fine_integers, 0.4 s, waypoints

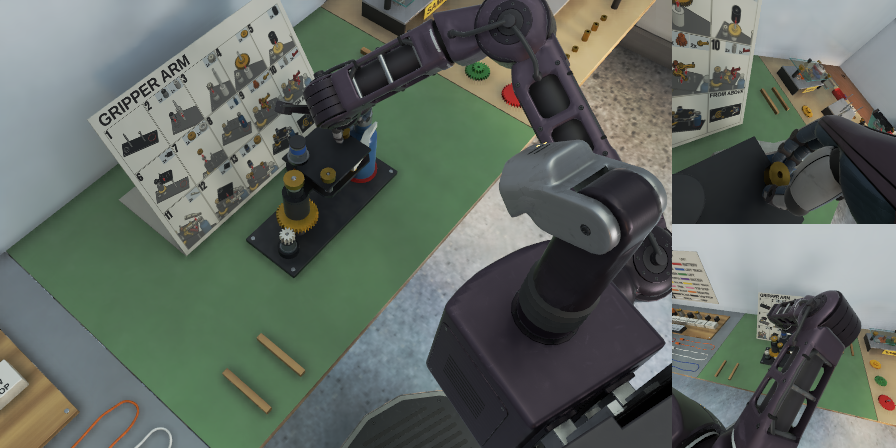R 540 -48 177, 0 0 -100, 67 -74 0, 19, tips 13 23 105, 20 56 105, 5 54 105, -8 35 47, -18 35 43. Base. Camera -76 314 1022, 46 -26 -85, -49 -87 0
54016,-4827,17699,29289,11307,-89,1933,1294,2316,10460,2027,5571,10484,521,5447,10538,-847,3548,4735,-1831,3480,4277,0,0,0

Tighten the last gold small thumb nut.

54087,-4754,17791,25107,18907,-100,2641,1290,2055,10463,2026,5975,10486,613,5857,10550,-852,3605,4739,-1789,3483,4305,3,1,-3
